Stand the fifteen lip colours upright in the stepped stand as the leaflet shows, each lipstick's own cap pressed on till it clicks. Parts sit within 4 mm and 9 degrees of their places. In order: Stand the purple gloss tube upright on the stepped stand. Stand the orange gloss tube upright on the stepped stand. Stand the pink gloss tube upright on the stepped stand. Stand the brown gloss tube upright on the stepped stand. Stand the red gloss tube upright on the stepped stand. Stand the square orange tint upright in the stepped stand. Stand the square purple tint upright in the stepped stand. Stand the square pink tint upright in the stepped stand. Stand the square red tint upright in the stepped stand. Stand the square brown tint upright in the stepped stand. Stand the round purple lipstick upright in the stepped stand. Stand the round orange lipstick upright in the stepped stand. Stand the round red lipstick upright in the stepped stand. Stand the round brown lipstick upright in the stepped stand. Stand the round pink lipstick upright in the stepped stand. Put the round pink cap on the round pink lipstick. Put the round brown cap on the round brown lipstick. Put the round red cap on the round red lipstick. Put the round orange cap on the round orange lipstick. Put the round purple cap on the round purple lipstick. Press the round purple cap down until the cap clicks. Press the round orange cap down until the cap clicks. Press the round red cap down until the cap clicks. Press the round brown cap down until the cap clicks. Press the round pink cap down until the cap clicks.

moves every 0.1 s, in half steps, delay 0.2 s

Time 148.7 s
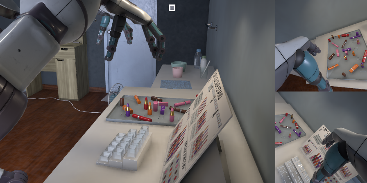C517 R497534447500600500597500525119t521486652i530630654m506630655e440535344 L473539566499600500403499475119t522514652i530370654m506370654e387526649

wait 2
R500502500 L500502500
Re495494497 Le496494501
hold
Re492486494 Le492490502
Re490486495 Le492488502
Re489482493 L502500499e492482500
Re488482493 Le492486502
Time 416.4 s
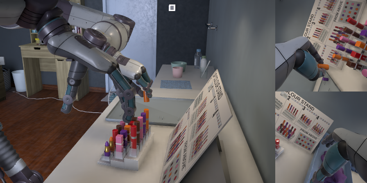C517 R478554387500600500598500478119t521486652i530630654m506630655e368496313 L502574473550582527429522567004t521460653i524426655m509445579e481528589

L412520416493522492500t504482495m500499499e515548418
L413530417493524492500e509550424
L428544432494522493500e499548440
L448560453494516495500e489544464
L474566474497508497500e485538486
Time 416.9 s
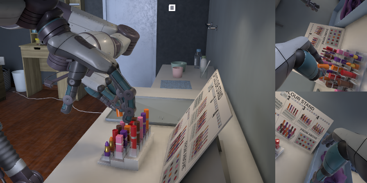C517 R478554387500600500598500478119t521486652i530630654m506630655e368496313 L480581451559580512445530578004t522460653i524426655m509444578e485540569

L489554493e487526500
L499534498
hold
L500502500
hold
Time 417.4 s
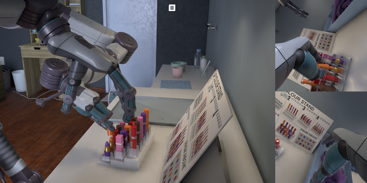C517 R478554388500600500598500478119t521486652i530630654m506630655e368496313 L477592447561579509448531579004t522460653i524426655m509444578e482546566

hold
L502502499
L502504499498502501500
L502508499
L501510502
L498512501
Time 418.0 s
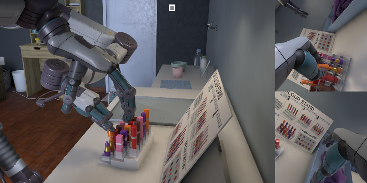C517 R478554387500600500598500478119t521486652i530630654m506630655e368496313 L477593447561579508449532580004t522460653i524426655m509444578e481546567

L498512501
L499512502
L501510502
L500508500
L499506498
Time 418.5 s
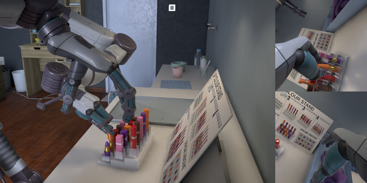C517 R478554387500600500598500478119t521486652i530630654m506630655e368496313 L477596448561579508449532580004t522460653i524426655m509444578e480548568

L501504498
L503502495
L504502493502498501500
L504502493509500503500e512492478
L504502493517500507500
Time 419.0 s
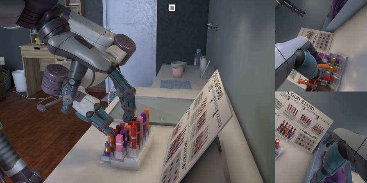C517 R478554388500600500598500478119t521486652i530630654m506630655e368496313 L477597447561579508448531580004t522460653i524426655m509444578e480549567

L504504493522500512500
L503504491525500513500
L502506493522500512500
L503510495520500511500e512488469
L501512498512500507500e508492479
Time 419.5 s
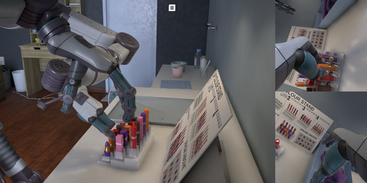C517 R478554387500600500598500478119t521486652i530630654m506630655e368497313 L478598445553581523447512584004t522460653i524426655m509444578e484546559

L501510498e502498491
L500510500
L500504500t502482495
hold
hold
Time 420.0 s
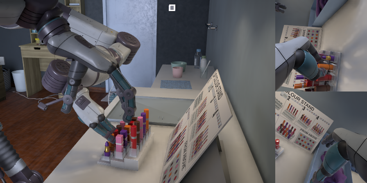C517 R478554387500600500598500478119t521486652i530630654m506630655e368496313 L478601445551582527446505584004t522460653i524426655m509444578e485545556

Lt502485496i503516495
Lt501494498i501507498
Lt500501500i499500500
Li499499500
hold
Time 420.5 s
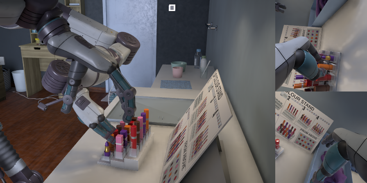C517 R478554387500600500598500478119t521486652i530630654m506630655e368496313 L478601445551582527446505584006t521461653i524425655m509444578e485545556

Lt501500500i500499500
Lt500502500i500498500
Lt500506499i499494499m500500502
Lt500509500i499491499m500501506
Lt500506500m500504507
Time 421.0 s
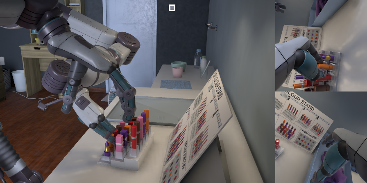C517 R478554387500600500598500478119t521486652i530630654m506630655e368496313 L478601445551582527446505584010t521464653i523422655m509444578e485545556

Li500496500m500500507
Lm500500504
Lm500499507
hold
Lt500499500
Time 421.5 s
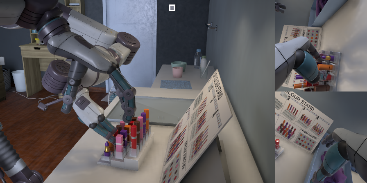C517 R478554387500600500598500478119t521486652i530630654m506630655e368496313 L478601445551582527446505584019t521470653i523414655m509446588e485545556

Lm500500502
L501502502
hold
hold
hold
hold
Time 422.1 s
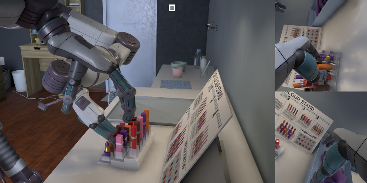C517 R478554387500600500598500478119t521486652i530630654m506630655e368496313 L478601445551582527446505584018t521469653i523414655m509446593e485545557

L500486500
L500468500
L505442503e514470498
L513424509e518456505
L535416525502500501500e518444532
L559422545e511436566
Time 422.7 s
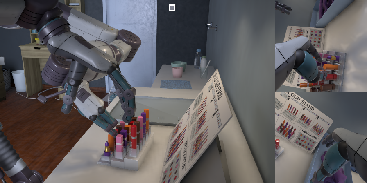C517 R478554387500600500598500478119t521486652i530630654m506630655e368496313 L479590446551582527446506584018t521469653i523414655m509446593e487540557

L580436560e502432591
L590452569501502502500e489436603
L595468572e480444606
L597476573502502501500e472450602
L599484573e466456596
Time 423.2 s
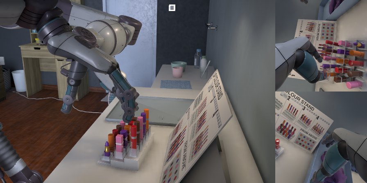C517 R478554388500600500598500478119t521486652i530630654m506630655e368497313 L499575461550582528447503585018t521469653i523414655m509446593e487524580

L597494573501502502500e462464589
L598500575501502502500e461468580
L599504575e462472570
L599510573500502500500e465476558
L597518573
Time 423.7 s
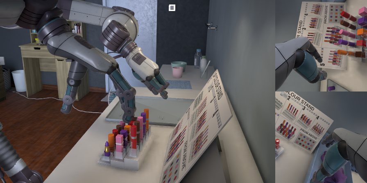C517 R478554387500600500598500478119t521486652i530630654m506630655e368496313 L524574481550582529448501586018t521469653i523414655m509446593e477514601

L595528572501502502500
L592538571501502502500
L586554564502502499500e483502520
L578570560502502499500e489510512
L559580543e494520502
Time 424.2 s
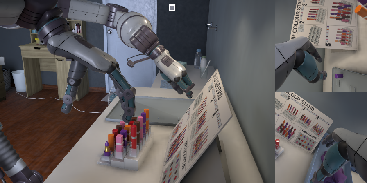C517 R478554388500600500598500478119t521486652i530630654m506630655e368496313 L548582499549582529449500586018t521469653i523414655m509446593e471512611

L535582527
L516566510500502500500
L502550501
L498528499
hold
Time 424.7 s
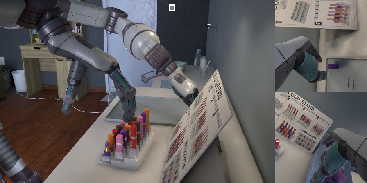C517 R478554387500600500598500478119t521486652i530630654m506630655e368496313 L557600506549582529451499587018t521469653i523414655m509446593e470518610

hold
hold
L500510500
L500522500
L500530500
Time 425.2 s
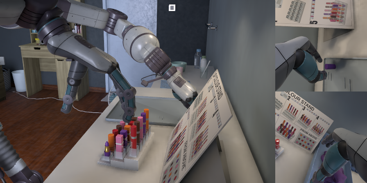C517 R478554387500600500598500478119t521486652i530630654m506630655e368496313 L557602506549582529451499587018t521469653i523414655m509446593e470519610

L500528500
L500524500
L500518500
hold
hold
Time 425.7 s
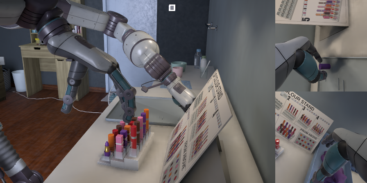C517 R478554387500600500598500478119t521486652i530630654m506630655e368496313 L557608506549582529451499587018t521469653i523414655m509446593e470523609

hold
Lt500496500i500503500
Lt500495500i500504500
Lt500495500i500504500
Lt500496500i500504500
Lt500496500i500504500
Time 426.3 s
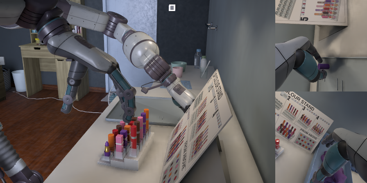C517 R478554387500600500598500478119t521486652i530630654m506630655e368496313 L557609506549582529451499587012t522465653i523418655m509446593e470523609

Lt500496500i501504500
Lt500496500i501505500
Lt500496500
Lt500499500i499500500
Lt500493498i500506498m500500499
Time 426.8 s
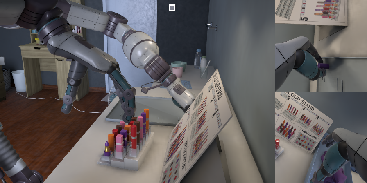C517 R478554387500600500598500478119t521486652i530630654m506630655e368496313 L557609506549582529451499587005t522460654i524423655m509446593e470523609

Lt501487496i502512496m500500496
Lt502483494i503517494
L499486498m500500496e504488501
L499458498t502484495i503517495m500500496e504474505
L494424493m500500496e502462512
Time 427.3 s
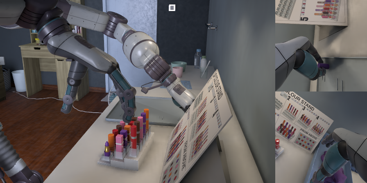C517 R478554387500600500598500478119t521486652i530630654m506630655e368497313 L557608506549582529451499587002t521458653i524424654m509446589e470522609

L481398487498498499500i502516495m500500496e500454515
L463392474496498499500
L448394459495498497500m500500496
L432408445493498496500
L421420438491498497500t503483495m500500496
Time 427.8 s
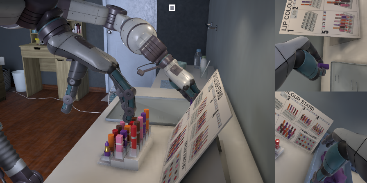C517 R478554388500600500598500478119t521486652i530630654m506630655e368496313 L550584500550582527450502587003t521458653i524424654m509446583e470513612

L413438432491498497500e515498481
L405454426493498496500m500499498e524504470
L401468421493498496500e531516455
L399478420493498496500e534526446
L398488418493498496500e537534435
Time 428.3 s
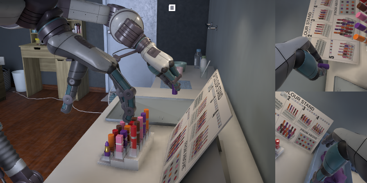C517 R478554387500600500598500478119t521486652i530630654m506630655e368497313 L528568482553582521449511585003t521458653i524424654m509445579e474513607

L398496418493498496500e538542424
L399502420493498496500e537548414
L397510420493498496500e536554404
L399520420492498494500e531562395
L399528421492498494500e521570389
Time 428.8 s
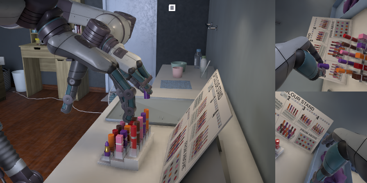C517 R478554387500600500598500478119t521486652i530630654m506630655e368496313 L501567461556581516448520583003t521458653i524424654m509445579e483524587

L402542425490498495500e509580391
L408556429489498493500e496586397
L427572443490498495500e484582419
L451578462493500496500e479564452
L476574482e480546483
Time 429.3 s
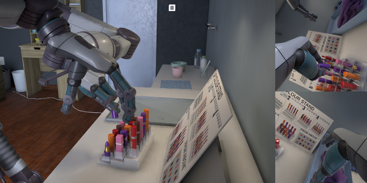C517 R478554387500600500598500478119t521486652i530630654m506630655e368496313 L478579442560580509448530580003t521458653i524424654m509445579e484545560

L492558494e485528498
L500536500
hold
L500504500500500500500
hold
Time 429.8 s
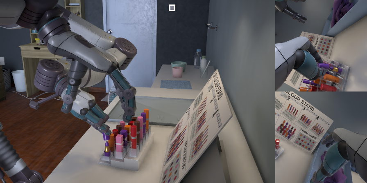C517 R478554388500600500598500478119t521486652i530630654m506630655e368497313 L475592439561579508448531580003t521458653i524424654m509445579e481552559

hold
L501502502
L501506502498500501500
L499510502
L498512501
L498512501
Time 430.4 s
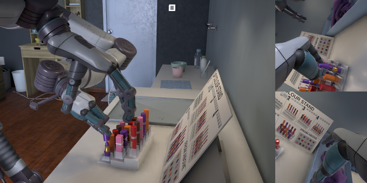C517 R478554387500600500598500478119t521486652i530630654m506630655e368497313 L475593439561579508448532579003t521458653i524424654m509445579e480553559

L500512500
L501512502
L501510502
L498506501
L499504498t504483495m500499500
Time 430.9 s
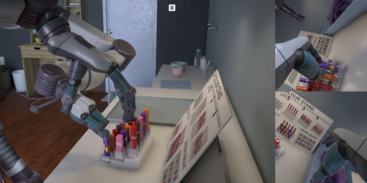C517 R478554387500600500598500478119t521486652i530630654m506630655e368497313 L474596440560579508448532579003t521458653i524424654m509445579e479554560

L501502496
L503502495
L505502494502500501500e505492490
L504502493509500503500
L506502492515500508500
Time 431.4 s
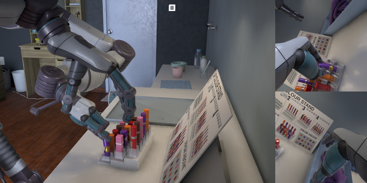C517 R478554387500600500598500478119t521486652i530630654m506630655e368497313 L474597439560579508448532579004t522458653i524424654m509444579e480554559

L504504493520500513500
L503504491525500513500
L502508493524500512500
L503510495520500511500
L501510498512500507500e507492481
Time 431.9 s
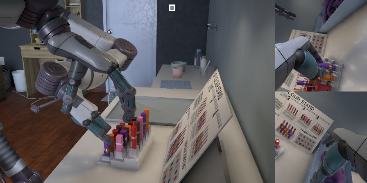C517 R478554387500600500598500478119t521486652i530630654m506630655e368496313 L475598438554582521446514583004t522458653i524424654m509444579e483551551

L501510498
L500510500
L498506501
hold
hold
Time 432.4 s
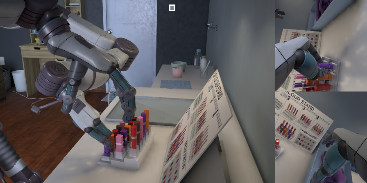C517 R478554387500600500598500478119t521486652i530630654m506630655e368496313 L476601437551582527446505584004t522458653i524424654m509444579e483551549

hold
Lt502490497i502510497
Lt500498500i500502500
Lt500501500i500499500
hold
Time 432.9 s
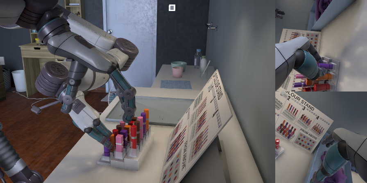C517 R478554387500600500598500478119t521486652i530630654m506630655e368496313 L475601437551582527446505584004t522459653i524424655m509444579e483551549

Lt501501500i500499500
Li500499500
Lt500504500i499496500
Lt500510499i499492499m500499504
Lt500508500i499493500m500502508
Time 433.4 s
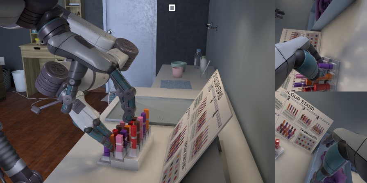C517 R478554387500600500598500478119t521486652i530630654m506630655e368496313 L475601437551582527446505584008t522461653i524422655m509444579e483551549

Lt500505500i500496500m500500507
Lm499500507
Lm500500503
Lm500500503
Lm500500502
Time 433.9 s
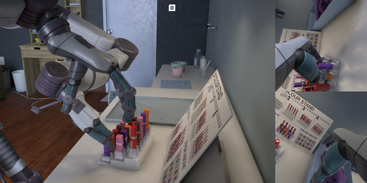C517 R478554387500600500598500478119t521486652i530630654m506630655e368496313 L475601437551582527446505584019t522469653i523415655m509444588e483551549

Lm500500503
L502502499
hold
Lm500501502
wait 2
L500494500
L500480500
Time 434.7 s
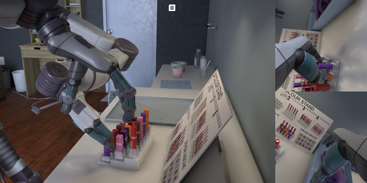C517 R478554387500600500598500478119t521486652i530630654m506630655e368496313 L476601437551582527446505584019t522469653i523415655m509446593e483551549

L500462500497500503500
L501450502488502510500e508480527
L504448505478504517500e503478558
L507456510468506524500e491484590
L508462512460508528500e481488610
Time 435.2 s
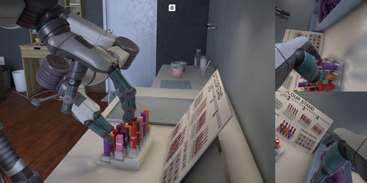C517 R478554387500600500598500478119t521486652i530630654m506630655e368496313 L476593437547585522447508584018t522469653i523415655m509446593e484548554

L510466514457510532500e471490619
L510466514457510532500e464488617
L508472512457508530500e460490610
L507476510460508527500e459492594
L507486508469506522500
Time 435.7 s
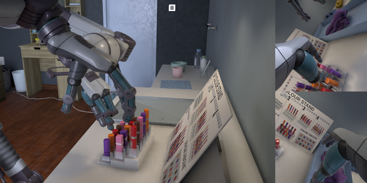C517 R478554388500600500598500478119t521486652i530630654m506630655e368496313 L477584438524596488448523582018t522469653i523415655m509446593e477544581

L506490507478504517500
hold
hold
L499502498498500501500
hold
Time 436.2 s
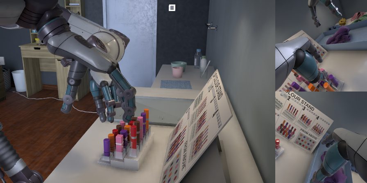C517 R478554388500600500598500478119t521486652i530630654m506630655e368497313 L477580439509594468447532579018t522469653i523415655m509446593e472544592

hold
Lt502499500i499497500
Lt527490500i500485501m499502511
Lt555464487i500445492m497472550
Lt561440467i509423475m494410558
Lt536426449i510430466m498372523
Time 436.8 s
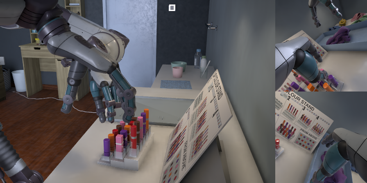C517 R478554387500600500598500478119t521486652i530630654m506630655e368497313 L477581439509594468447532578018t537465654i523405655m508448600e472544592

Lt501435449i511461474m501397488
Lt484458466i508485487
Lt492485486i504499499m501489491
Lt499505504i496521518m499517511
Lt495525516i489558533m499570522
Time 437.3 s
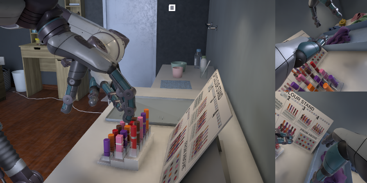C517 R478554387500600500598500478119t521486652i530630654m506630655e368497313 L477581439509594468447532578034t579376593i536324622m506318634e472544592

Lt480540517i490592527m501615490
Lt464551506i496586510m503604451
Lt462547494m502557444
Lt472531492i501518496
Lt485515494i499502499m501503490
